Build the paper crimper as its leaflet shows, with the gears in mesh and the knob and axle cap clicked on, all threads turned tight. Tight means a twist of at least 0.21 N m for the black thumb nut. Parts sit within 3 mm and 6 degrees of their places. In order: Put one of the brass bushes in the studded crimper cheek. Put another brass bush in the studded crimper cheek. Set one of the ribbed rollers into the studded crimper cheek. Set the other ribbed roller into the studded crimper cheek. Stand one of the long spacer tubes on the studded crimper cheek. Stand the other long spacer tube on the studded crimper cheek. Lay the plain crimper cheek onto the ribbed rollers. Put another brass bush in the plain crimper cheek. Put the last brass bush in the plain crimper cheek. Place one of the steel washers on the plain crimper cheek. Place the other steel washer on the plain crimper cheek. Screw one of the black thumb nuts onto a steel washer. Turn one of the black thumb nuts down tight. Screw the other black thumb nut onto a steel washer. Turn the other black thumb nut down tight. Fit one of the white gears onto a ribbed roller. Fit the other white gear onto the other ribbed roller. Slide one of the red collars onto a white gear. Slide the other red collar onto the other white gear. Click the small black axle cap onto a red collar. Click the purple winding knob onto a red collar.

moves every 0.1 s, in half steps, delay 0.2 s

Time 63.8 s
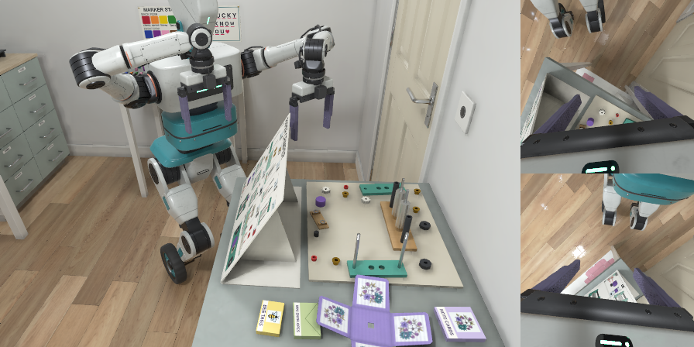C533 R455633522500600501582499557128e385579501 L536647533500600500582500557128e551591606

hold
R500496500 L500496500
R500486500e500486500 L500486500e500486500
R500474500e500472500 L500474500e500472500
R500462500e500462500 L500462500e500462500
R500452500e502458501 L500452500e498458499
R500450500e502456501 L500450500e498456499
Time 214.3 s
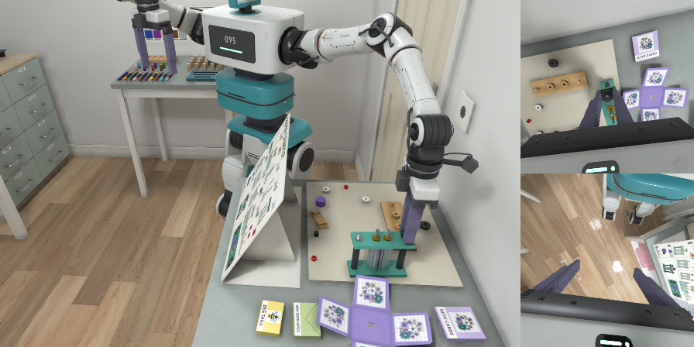C533 R417596550501600500576499435128e378543613 L579655417500600500459500409026e574560487

L500500500500604500500
L500500500500604500500
L500500500500604500500
L500500500500604500500
L500500500500604500500
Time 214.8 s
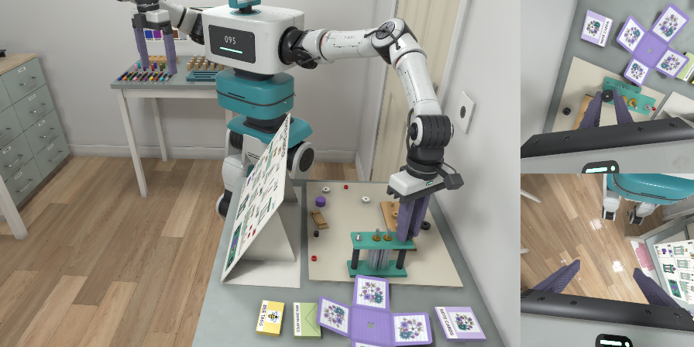C533 R417596550501600500576499435128e378543613 L579655417500600500403500474026e578564489

L500500500500604500500
L500500500500604500500
L500500500500604500500
L500500500500604500500
L500500500500604500500
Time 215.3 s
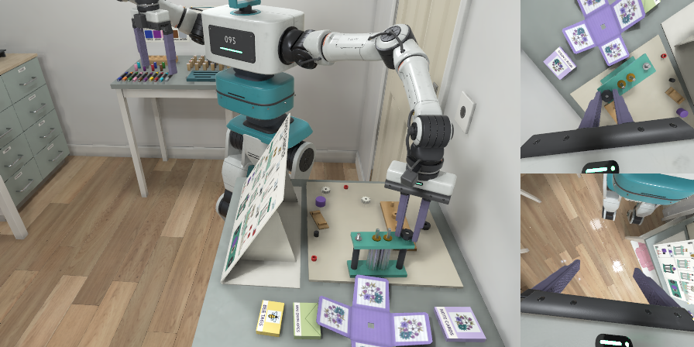C533 R417596550501600500576499435128e378543613 L579655417500600500425500566026e581567489

L500500500500604500500
L500500500500604500500
L500500500500604500500
L500500500500606500500
L500500500500606500500
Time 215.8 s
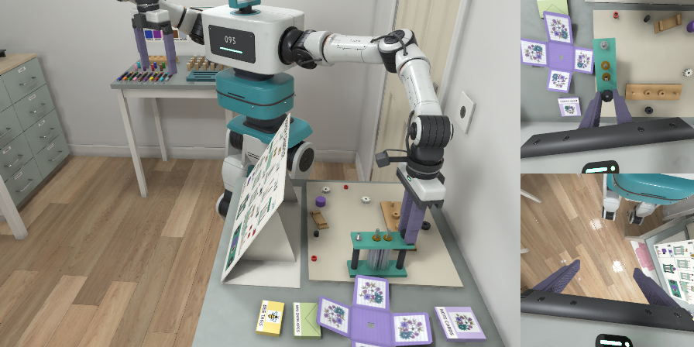C533 R417596550501600500576499435128e378543613 L579655417500600500523500597026e582570490

L500500500500604500500
L500500500500604500500
L500500500500596500500
L500500500500560500500
L500500500500522500500
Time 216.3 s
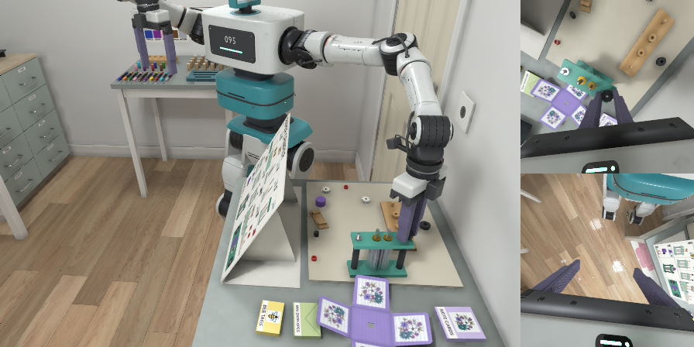C533 R417596550501600500576499435128e378543613 L579655417500600500589500546026e583572490

hold
hold
L500500500500500500510
L500500500500500500507
hold
hold
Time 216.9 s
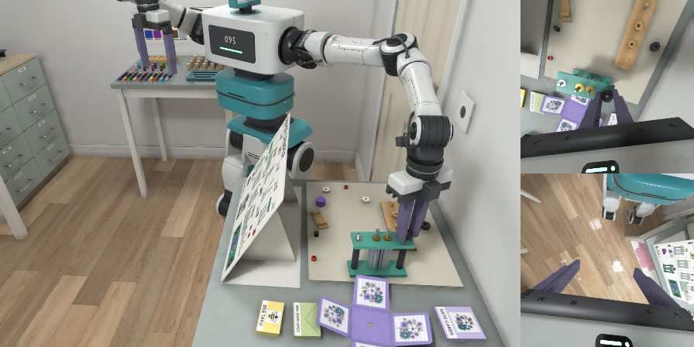C533 R417596550501600500576499435128e378543613 L579655417500600500593500537036e583572490

L500500500500492500500
L500500500500454500500
L500500500500412500500
L500500500500394500500
L500500500500390500500
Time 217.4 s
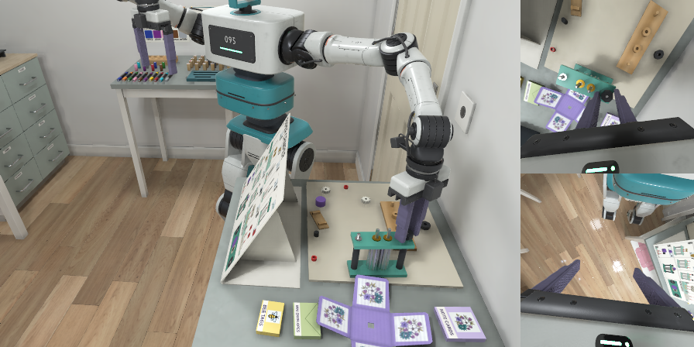C533 R417596550501600500576499435128e378543613 L579655417500600500575500566033e583571490

L500500500500390500500
L500500500500390500500
L500500500499390502500
L503500500500390500500e499496502
L500498500500390500500
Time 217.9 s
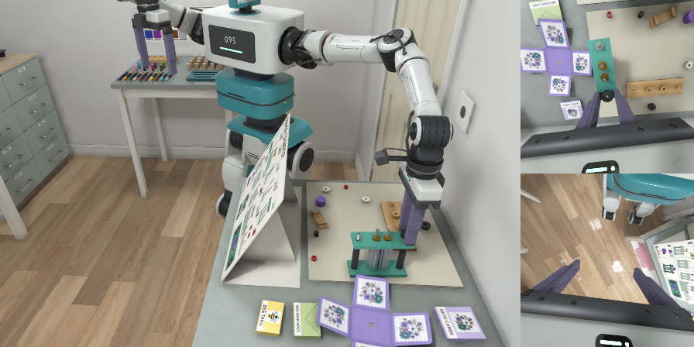C533 R417596550501600500576499435128e378543613 L579655417500600500482500598033e582569490

L500500500500390500500
L498500499500390500500
L500500500500390500500
L500500500500390500500
L500500500500390500500
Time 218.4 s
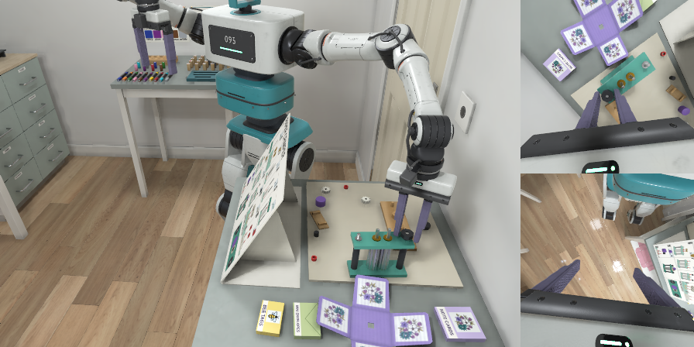C533 R417596550501600500576499435128e378543613 L579655417500600500406500534033e580566489

L500500500500388500500
L500500500500390500500
L500500500500390500500
L500500500500390500500
L500500500500390500500
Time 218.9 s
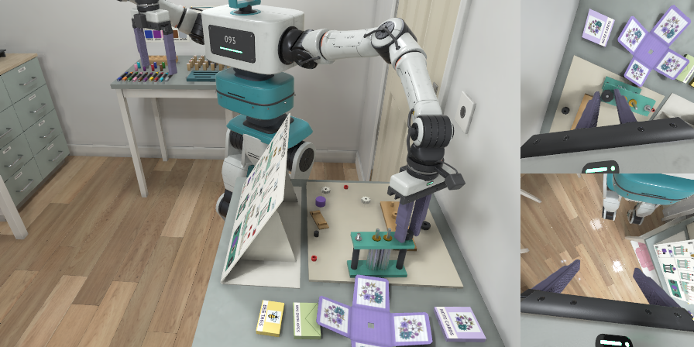C533 R417596550501600500576499435128e378543613 L579655417500600500423500436033e577562488

L500500500500390500500
L500500500500390500500
L500500500500390500500
L500500500502390501500
L500500500502390501500
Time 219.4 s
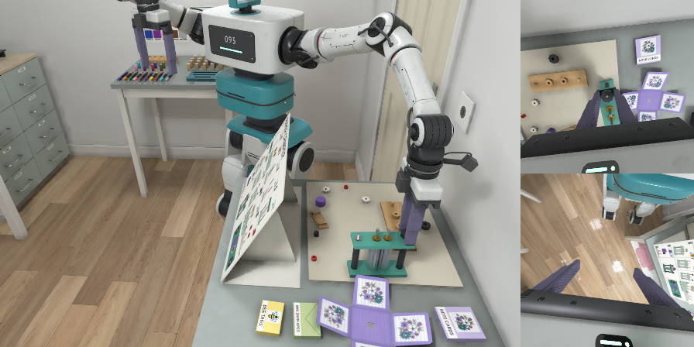C533 R417596550501600500576500435128e378543613 L579655417500600500516500401033e572558486

L500500500501390498500
L500500500501396498500
L500498500500426500500
L500500500500458500500
L500500500500482500500
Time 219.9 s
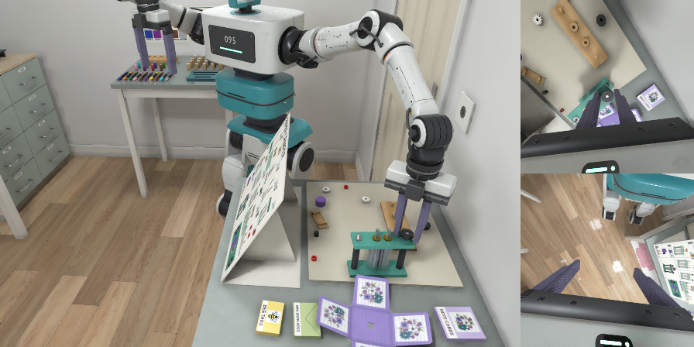C533 R417596550501600500576499435128e378543613 L579655417500600500590500456033e566556484

hold
hold
L500500500500500500489
hold
hold
hold
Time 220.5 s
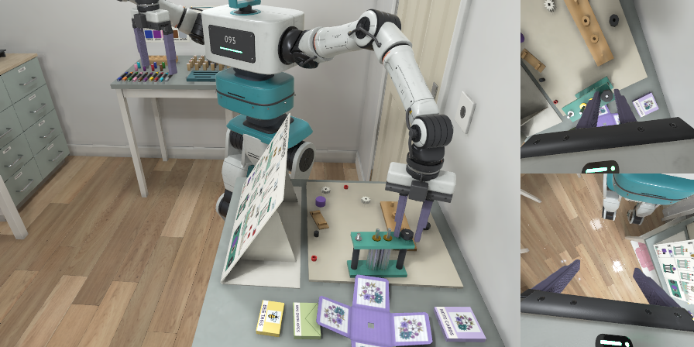C533 R417596550501600500576499435128e378543613 L579655417500600500592500461027e565556484

L502500501500508500500
L502500501500544500500
L502500501500584500500
L502500501500600500500
L502500501500604500500
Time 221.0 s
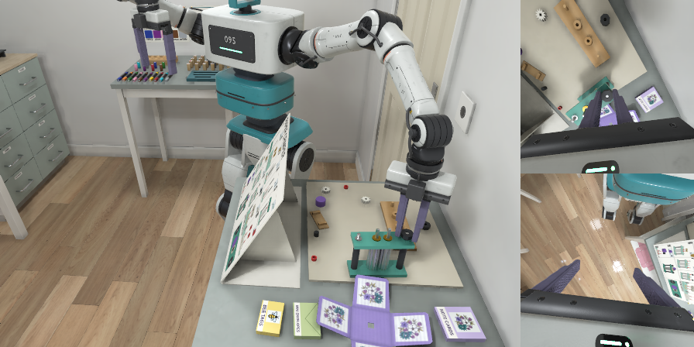C533 R417596550501600500576499435128e378543613 L578655417500600500575500434026e567557485

L502500501500604500500
L502500501500604500500
L502500501500604500500
L502500501500604500500
L501500498500604500500
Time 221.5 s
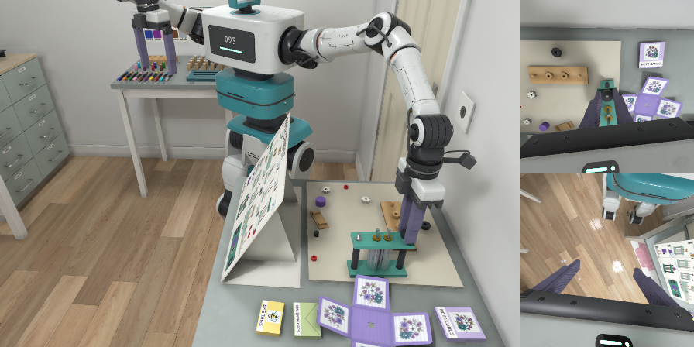C533 R417596550501600500576499435128e378543613 L578655417500600500477500403026e573559487

L501500498500604500500
L503500500500604500500
L502500501500604500500
L501500498500604500500
L501500498500604500500
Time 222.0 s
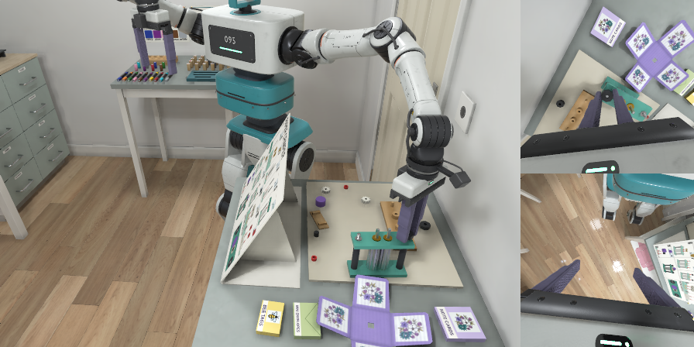C533 R417596550501600500576499435128e378543613 L579655417500600500410500456026e577563488

L501500498500604500500
L500500500500604500500
L500500500500606500500
L500500500500606500500
L500500500500604500500
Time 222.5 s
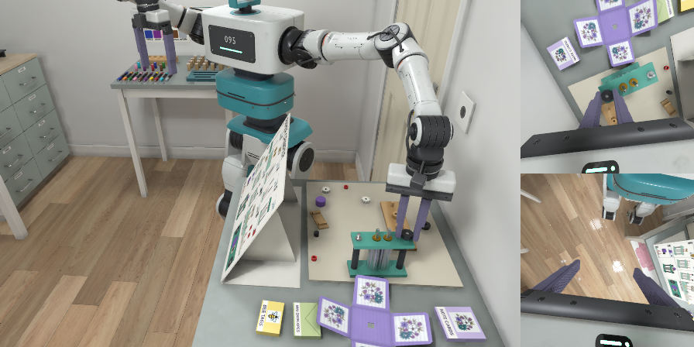C533 R417596550501600500576499435128e378543613 L579655417500600500413500550026e580567489

L500500500500604500500
L500500500500604500500
L500500500500604500500
L500500500500604500500
L500500500500604500500
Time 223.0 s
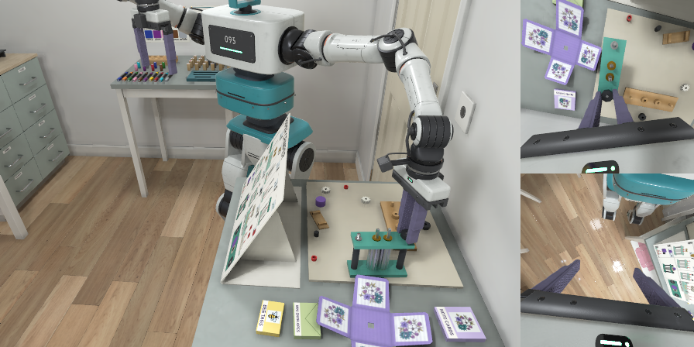C533 R417596550501600500576499435128e378543613 L579655417500600500503500600026e582570490

L500500500500604500500
L500500500500604500500
L500500500500604500500
L500500500500598500500
L500500500500562500500
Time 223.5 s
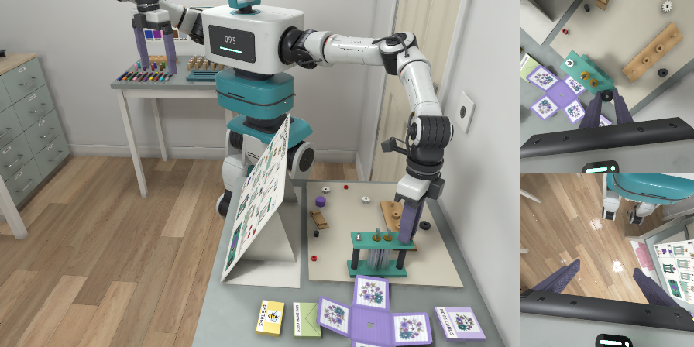C533 R417596550501600500576499435128e378543613 L579655417500600500584500554026e583572490

L500500500500522500500
hold
hold
L500500500500500500510
L500500500500500500507
hold
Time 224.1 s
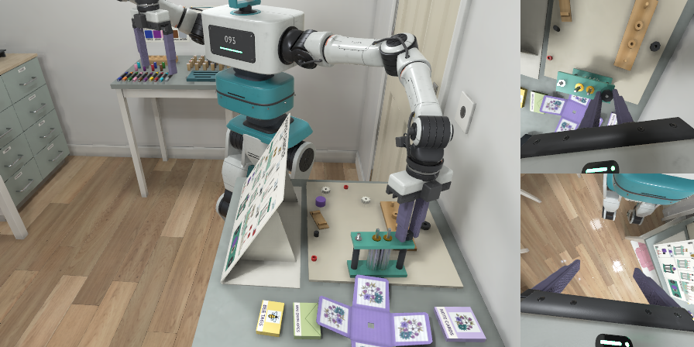C533 R417596550501600500576499435128e378543613 L579655417500600500593500537026e583572490

hold
L500500500500474500500
L500500500500430500500
L500500500500400500500
L500500500500392500500
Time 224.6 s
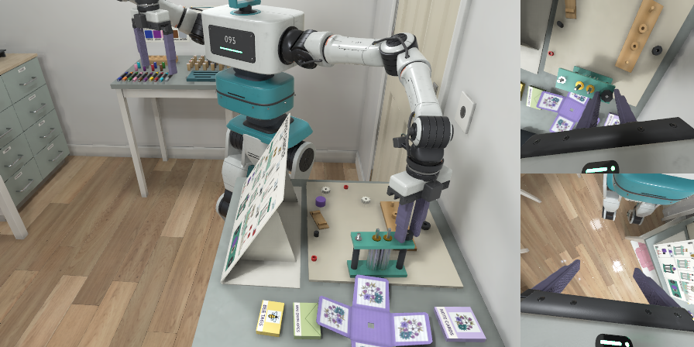C533 R417596550501600500576499435128e378543613 L579655417500600500581500558033e583571490

L500500500500390500500e498498499
L500500500500390500500
L500500500500390500500
L500500500500390500500
L500500500499390502500
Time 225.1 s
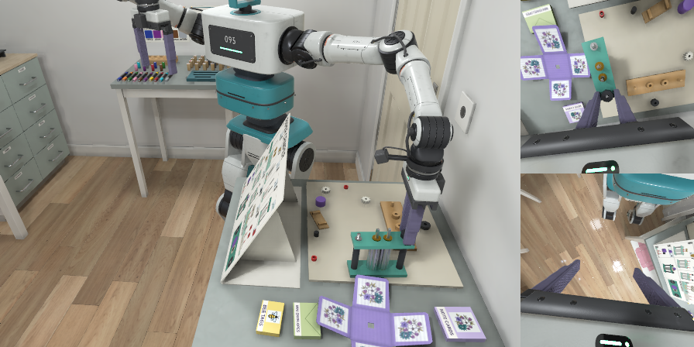C533 R417596550501600500576499435128e378543613 L579655417500600500482500598033e582570490

L500500500500390500500
L500498500500390500500
L500500500500390500500
L498500499500390500500
L500500500500390500500
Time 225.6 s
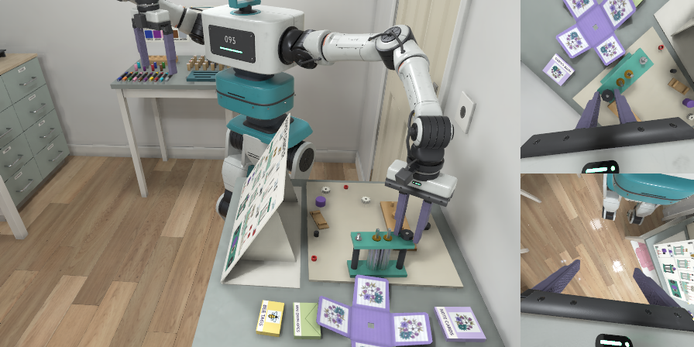C533 R417596550501600500576499435128e378543613 L579655417500600500410500544033e580567489

L500500500500390500500
L500500500500390500500
L500500500500390500500
L500500500500390500500
L500500500500390500500
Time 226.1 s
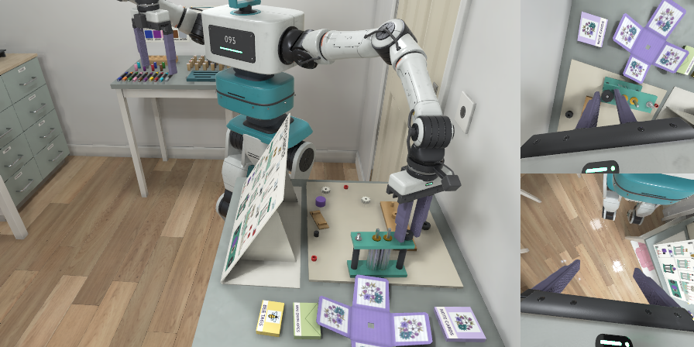C533 R417596550501600500576499435128e378543613 L579655417500600500417500445033e577563488

L500500500500390500500
L500500500500390500500
L500500500501390498500
L500500500502390501500
L500500500500390500500
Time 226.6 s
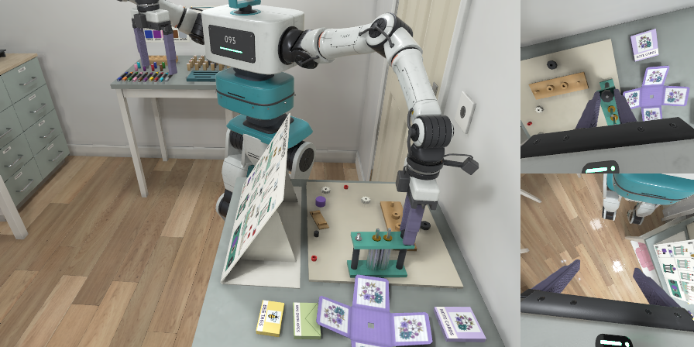C533 R417596550501600500576500435128e378543613 L579655417500600500505500400033e572559486

L500500500500390500500
L500498500500390500500
L500500500500408500500
L500500500500442500500
L500500500502472501483
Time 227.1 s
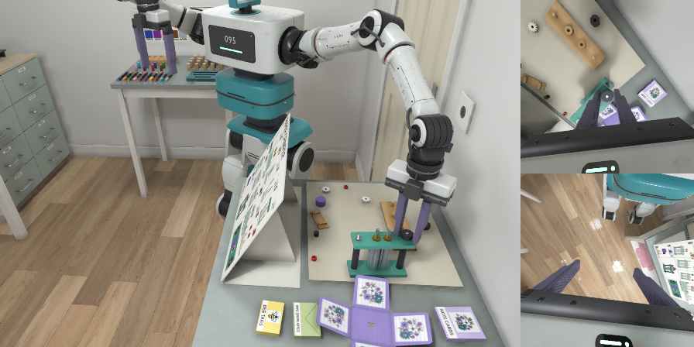C533 R417596550501600500576499435128e378543613 L579655417500600500589500454033e567556484

L500500500502490501500
hold
hold
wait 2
L502500501500522500500
L502500501498560499500
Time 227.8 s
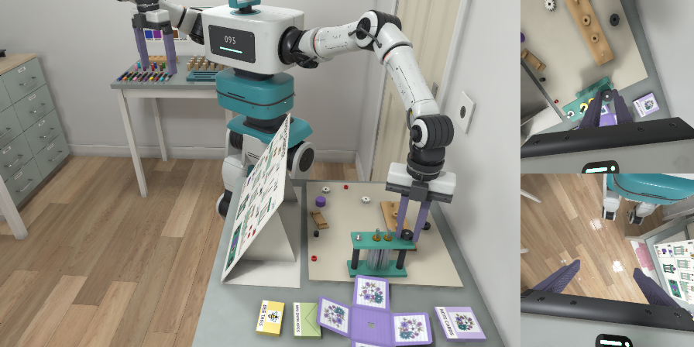C533 R417596550501600500576499435128e378543613 L579655417499600500592501461026e566556484

L502500501498588499500
L502502501500596500500
L501502498500596500500
L502502501500596500500
L502500501498596499500
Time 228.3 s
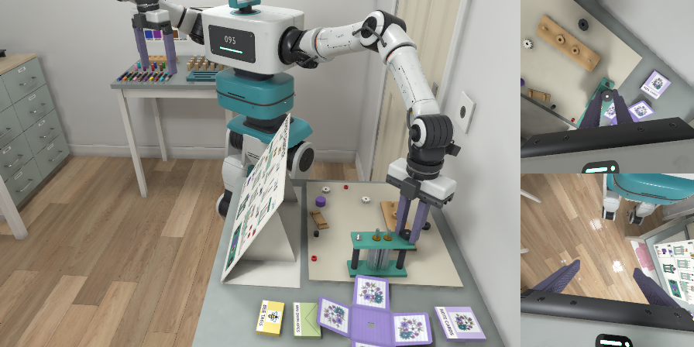C533 R417596550501600500576499435128e378543613 L578655417500600500541501409026e570558485

L502500501500596500500
L501502498500596500500
L503502500499596502500
L503502500499596502500
L501500498500596500500
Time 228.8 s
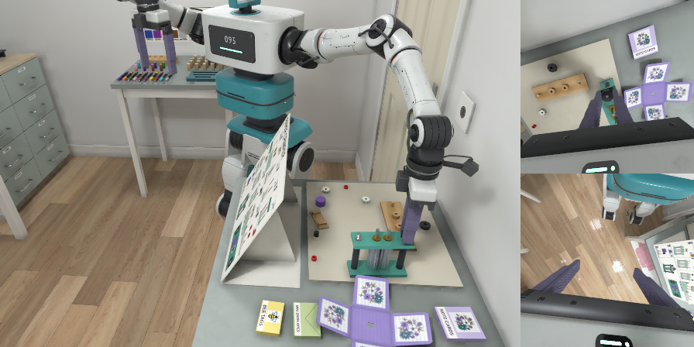C533 R417596550501600500576499435128e378543613 L578655417500600500453500412026e575561487

L501502498499594502500
L501504498499594502500
L501506498499594502500
L501508498499592502500
L501510498499592502500
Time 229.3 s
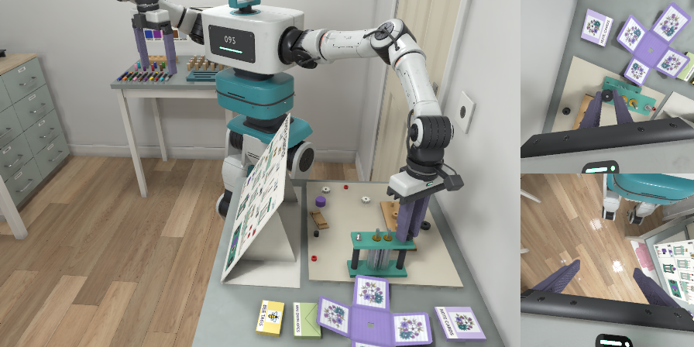C533 R417596550501600500576499435128e378543613 L579655417500600501402500481026e578565488

L501512498499592502500
L501512498499572502500
L500512500499534502500
hold
hold
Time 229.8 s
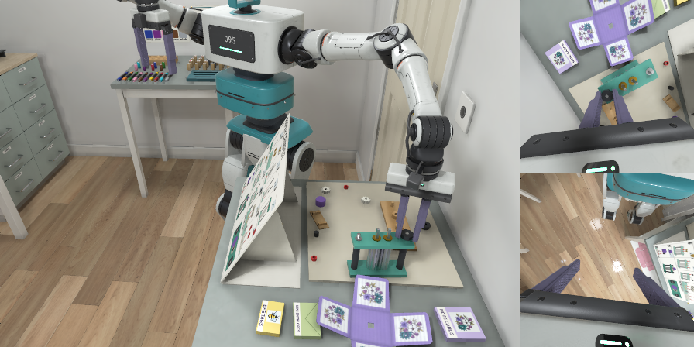C533 R417596550501600500576499435128e378543613 L579655417500600500411500546026e580567489

L500512500500526500500
L500512500500554500500
L500512500502564501500
L500512500502564501500
L500512500500564500500
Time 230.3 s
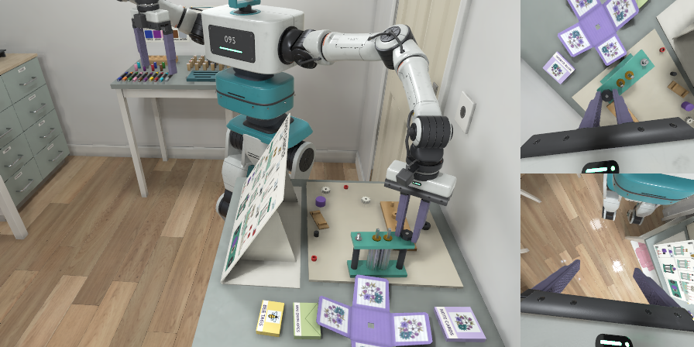C533 R417596550501600500576499435128e378543613 L579655417500600500426500568026e581568489

L500512500500560500500
L500512500500538500500
hold
hold
L500512500500526500500
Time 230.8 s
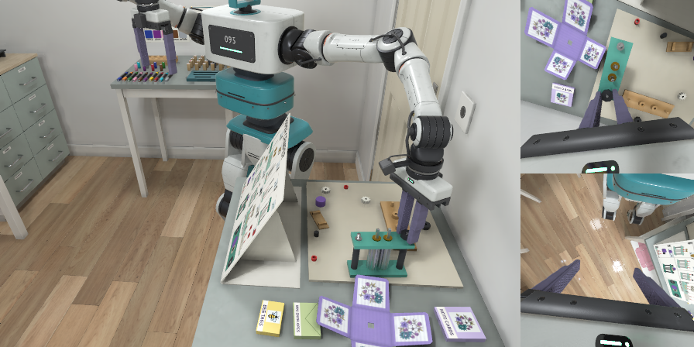C533 R417596550501600500576499435128e378543613 L579655417500600500465500594026e582569490

L500512500500554500500
L500512500500562500500
L500512500500564500500
L500512500500564500500
L500512500500560500500
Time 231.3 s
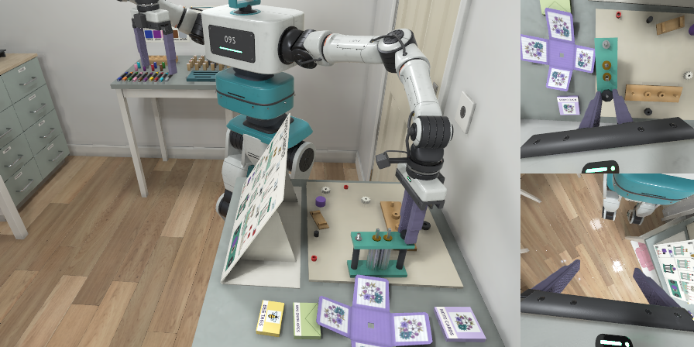C533 R417596550501600500576499435128e378543613 L579655417500600500501500600026e582570490

L500512500502540501500
hold
hold
hold
L500508500
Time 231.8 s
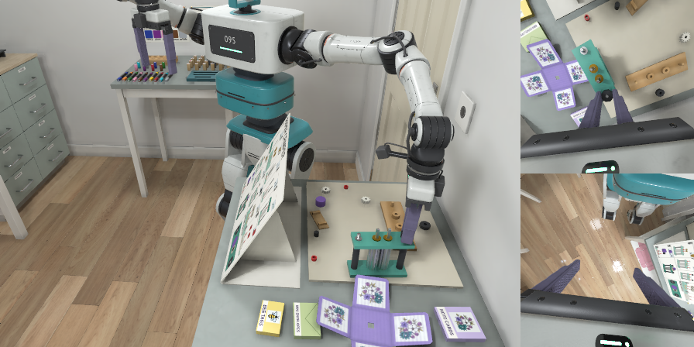C533 R417596550501600500576499435128e378543613 L579655417500600500534500594026e582571490

L500504500500504500510
hold
hold
L499502502
L499496502500500500500
L500478503
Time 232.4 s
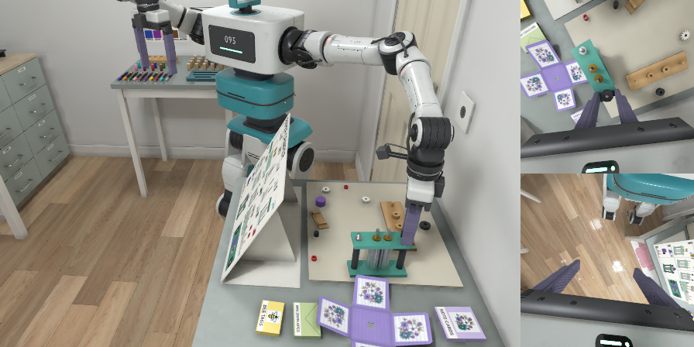C533 R417596550501600500576499435128e378543613 L579656417500600500535500594036e583571490

L503462505500498500500
L513464516500496500500
L520476526500492500500e529494528
L522484530500492500504e523476529
L527492537500490500500e519462531
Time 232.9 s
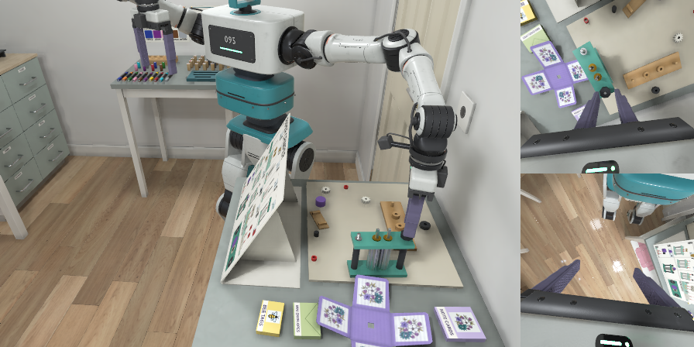C533 R417596550501600500576499435128e378543613 L581649419500600500533500594036e587570494

L534506547500488500500e517452534
L540514552503486500500e509448533
L547524560503482500500
L552538570500480500500
L557552576500480500500
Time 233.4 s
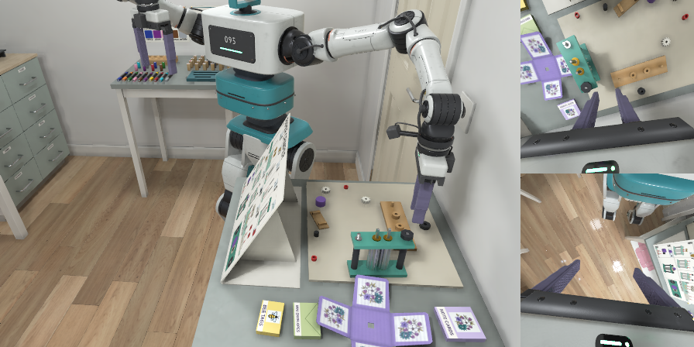C533 R417596550501600500576499435128e378543613 L589649431500600500523500597040e591557504

L558560575503480500500
L553568568503480500500
L545572559500482500500
L532566546500488500500
L519552528501494498500
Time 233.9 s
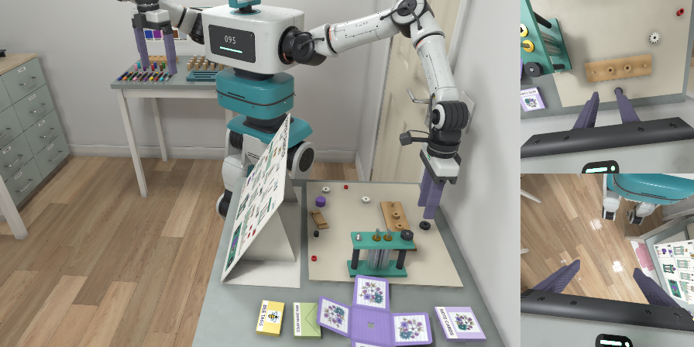C533 R417596550501600500576499435128e378543613 L604665450500600500504500600040e595554511

L508534512
L505516504
L502506501500500500500
hold
hold
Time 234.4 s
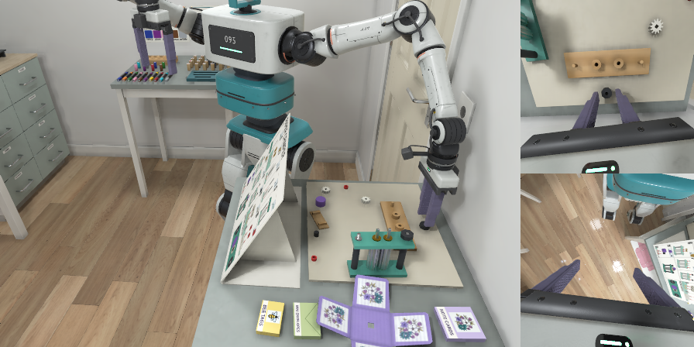C533 R417596550501600500576499435128e378543613 L607675455500600500499500600040e596557510

hold
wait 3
L501510498
L501522496
L500528497
L500526500
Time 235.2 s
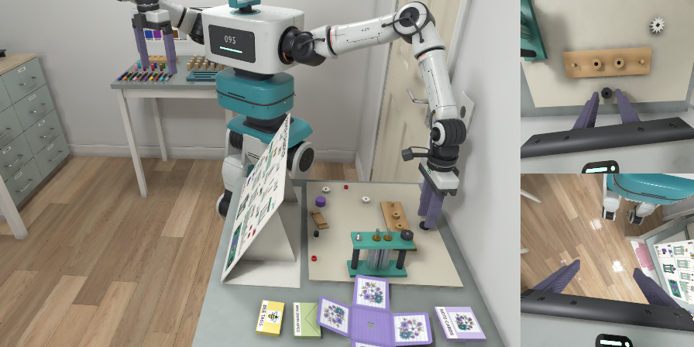C533 R417596550501600500576499435128e378543613 L607678455500600500499500600040e596559509

L500516500500498500500
L500506500
hold
L500500500
L500500500500500500482
hold
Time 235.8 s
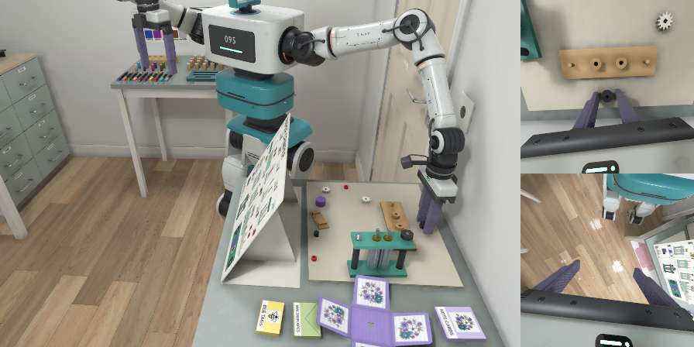C533 R417596550501600500576499435128e378543613 L607681455500600500498500600040e596562508

hold
hold
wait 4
L495480496500496500500
L489460491500486500500
L473444483500460500500
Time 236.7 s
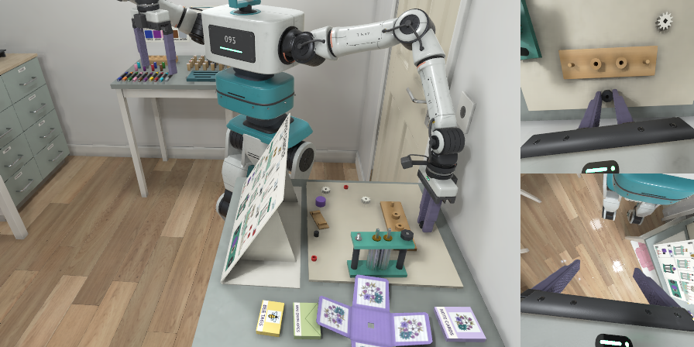C533 R417596550501600500576499435128e378543613 L607681455500600500498500600026e596561508

L456440472500438500500
L446444465500426500500
L445450463502422501500
L445454463502422501500
L446458462500422500500
